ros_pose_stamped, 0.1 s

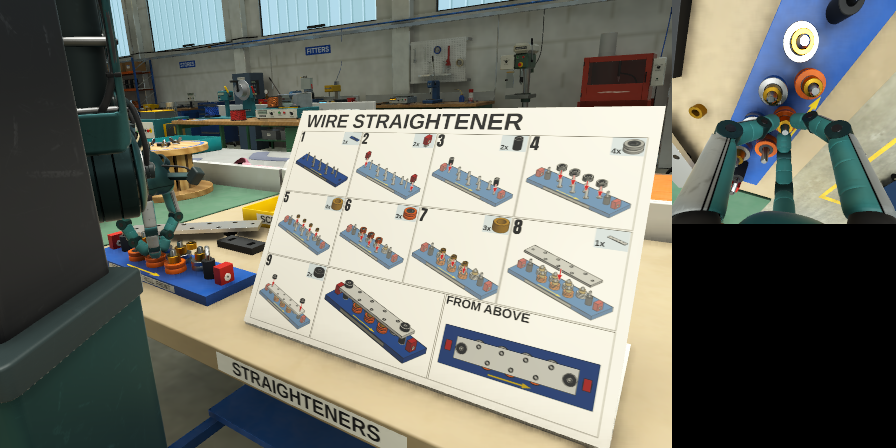R 388 128 50, 0 0 -100, -86 52 0, 15, tips 0 -15 152, 15 9 152, -13 8 153. Base. Camera -318 -270 295, 95 12 -28, 11 -99 -5
pose: {position: {x: 0.3877, y: 0.1283, z: 0.0500}, orientation: {x: 0.491, y: -0.871, z: -0.001, w: 0.000}}
gripper: {position: 0.0149}
thumb: {thumb_x: 0.0000, thumb_y: -0.0150, thumb_z: 0.1522}
index: {index_x: 0.0148, index_y: 0.0085, index_z: 0.1524}
middle: {middle_x: -0.0132, middle_y: 0.0076, middle_z: 0.1526}
base: {forward: 0.0000, left: 0.0000, turn_left: 0.000}

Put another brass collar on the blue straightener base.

pose: {position: {x: 0.3878, y: 0.1277, z: 0.0500}, orientation: {x: 0.491, y: -0.871, z: -0.001, w: 0.000}}
gripper: {position: 0.0163}
thumb: {thumb_x: 0.0000, thumb_y: -0.0155, thumb_z: 0.1519}
index: {index_x: 0.0158, index_y: 0.0090, index_z: 0.1524}
middle: {middle_x: -0.0134, middle_y: 0.0075, middle_z: 0.1529}
base: {forward: -0.0001, left: 0.0000, turn_left: 0.000}
